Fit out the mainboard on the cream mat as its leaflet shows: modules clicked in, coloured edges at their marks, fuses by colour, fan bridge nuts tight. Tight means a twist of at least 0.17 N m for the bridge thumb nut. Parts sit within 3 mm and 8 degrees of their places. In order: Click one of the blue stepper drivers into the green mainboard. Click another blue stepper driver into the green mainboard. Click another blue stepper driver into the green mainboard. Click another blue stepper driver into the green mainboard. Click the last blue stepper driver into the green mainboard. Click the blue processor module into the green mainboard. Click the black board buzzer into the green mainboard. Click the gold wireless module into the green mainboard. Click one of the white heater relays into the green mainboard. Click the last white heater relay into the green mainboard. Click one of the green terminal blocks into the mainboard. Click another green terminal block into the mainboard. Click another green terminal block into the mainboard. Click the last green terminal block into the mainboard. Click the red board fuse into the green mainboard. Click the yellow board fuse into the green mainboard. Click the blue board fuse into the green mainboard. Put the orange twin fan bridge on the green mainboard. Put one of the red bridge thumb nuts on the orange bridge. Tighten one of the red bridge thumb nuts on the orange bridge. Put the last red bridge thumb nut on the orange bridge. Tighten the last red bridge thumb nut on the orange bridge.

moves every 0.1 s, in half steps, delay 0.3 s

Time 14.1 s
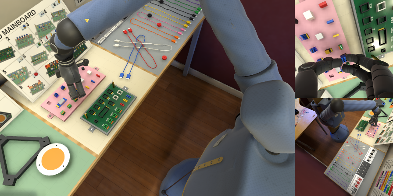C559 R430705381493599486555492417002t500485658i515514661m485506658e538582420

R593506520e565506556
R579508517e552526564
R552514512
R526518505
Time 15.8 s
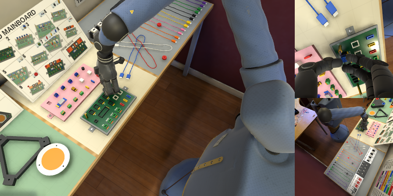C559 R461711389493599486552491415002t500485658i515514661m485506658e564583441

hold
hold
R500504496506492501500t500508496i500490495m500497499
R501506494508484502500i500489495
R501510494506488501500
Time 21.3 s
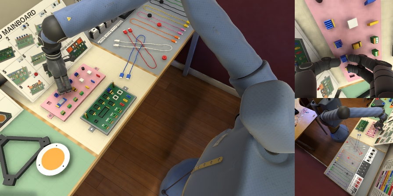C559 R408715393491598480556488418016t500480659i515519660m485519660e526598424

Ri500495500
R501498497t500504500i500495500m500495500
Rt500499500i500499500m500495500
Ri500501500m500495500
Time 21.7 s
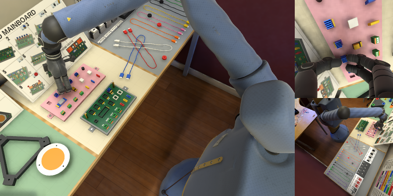C559 R408715393491598480556488418008t500484659i515515660m485515660e526598424

Rm500495500
Rt500502499i500498499m500500499
Rt500505498i500495499m500500499
Rt500507497i500494498m500498498
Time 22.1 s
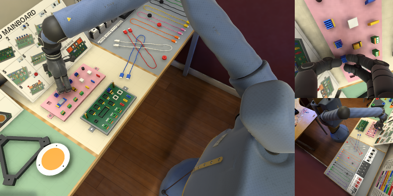C559 R408715393491598480556488418006t500484659i515515660m485510660e526598424

hold
Ri500493497
Rt500506497
R501504497m500499500
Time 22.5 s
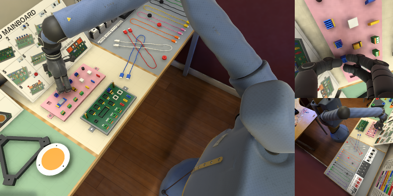C559 R408715393491598480556488418003t500485659i515514661m485508659e526598424

R501506497
R501492497
R505476497
R522464493e521478503
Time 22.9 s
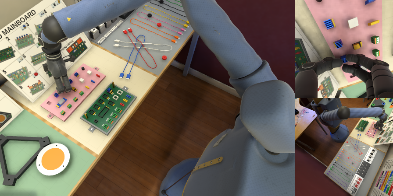C559 R408715393491598480556488418002t500486659i515514660m485506658e526598424

R546460488e537470514
R575466484e557470531
R595478478e569474542
R607486475e575476548
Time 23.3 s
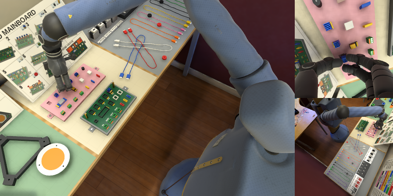C559 R411710393491598480556488418002t500486659i515514661m485506658e528595424

R612490475e574480546
R612494475499500498500e572484544
R607498475e570490541
R595504478e557496535
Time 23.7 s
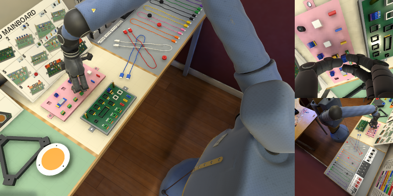C559 R431706388490598480556489418002t500486659i515514661m485506658e543588432

R578508482e544500529
R548514486
R524516492
R507510496
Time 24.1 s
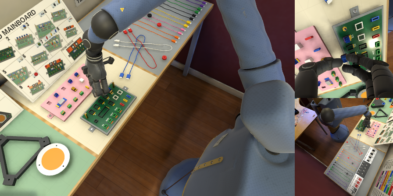C559 R452707384490597480555489418002t500486659i515514661m485506658e559585440

Rt500507496i500491496m500499499
hold
hold
R500502500501502497500
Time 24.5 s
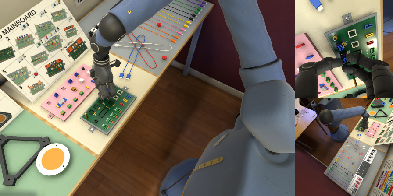C559 R457709382491597480555488418002t500486659i515514661m485506658e562586443

R500506500501502494500
R500506500
R501504497
R501502497
R501502497
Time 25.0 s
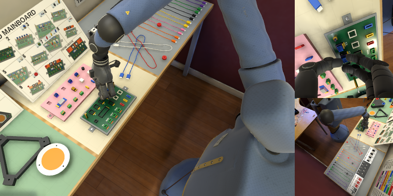C559 R457710383493598480554487417001t500486659i515514661m485505657e561586442

R501502497
R501504497
hold
hold
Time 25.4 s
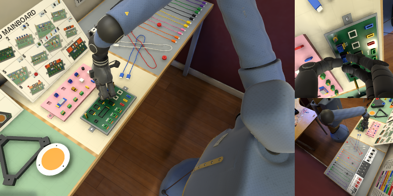C559 R457711383493598480554487417001t500486659i515514661m485505657e560586442

R500502496506496501500i500490495m500499500
R500504496511492503500t500509495i500489494m500498499
R499508494
R500512496
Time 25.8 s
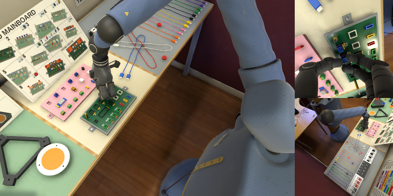C559 R457711383493598480555487417001t500486659i515515661m485505657e560586442

R500516496i500489496m500499500
R500518496
R499520494
R499522494
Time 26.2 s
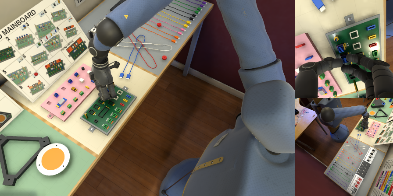C559 R457712383493599485557491419000t500487658i515515660m485503656e558584440

hold
hold
hold
R499508494
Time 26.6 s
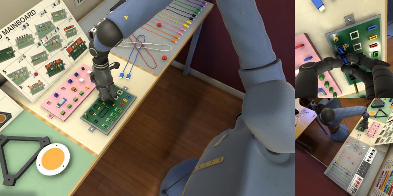C559 R457713383493599485557491419000t500487657i515516659m485503657e558585440

R499502494t500506497i500491498
R499500494t500502499i500497499
Rt500499500i500501500m500501500
Rt500498499i500502500m500502500
R499500494t500496499i500504500m500504500
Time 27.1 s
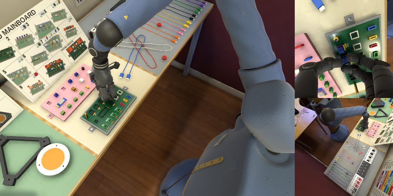C559 R457712383493599485558491419000t500487658i515516659m485503657e558585440

Rt500495500i500506501m500505500
Rt500496501i500508502m500512502
Rt500497501i500508503m500511503
Ri500507503m500509503
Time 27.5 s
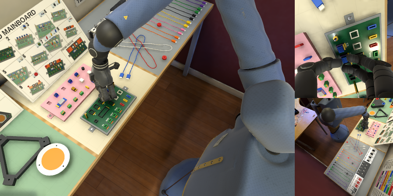C559 R457713382493599485558491419005t500484657i515517658m485506656e558585440

Ri500506503
Ri500500501
R501490497i500495499e504494495
R501482497i500493499m500501500
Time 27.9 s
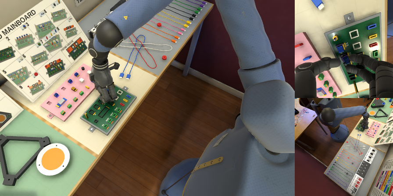C559 R457713382493599484557491419018t500480658i515525660m485517659e558585440

R501476497
R502474499
R499482498
hold
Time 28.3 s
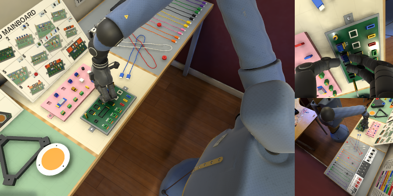C559 R457711382493599484557491419017t500480658i515521660m485518660e559584439

R501498497
hold
hold
hold
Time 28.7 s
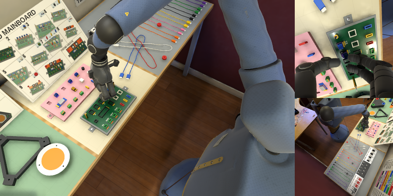C559 R457708382493599484557491419017t500480658i515519660m485519660e560583438

hold
hold
hold
hold
